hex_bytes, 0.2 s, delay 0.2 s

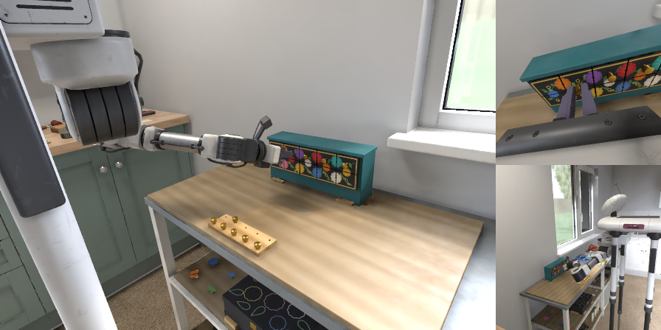R 90 287 811, 67 34 66, 70 1 -71, 13. Base. Camera 427, -3 36 93, 100 8 0

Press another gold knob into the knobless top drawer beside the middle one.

81180A8297F38007DAFFF800800800
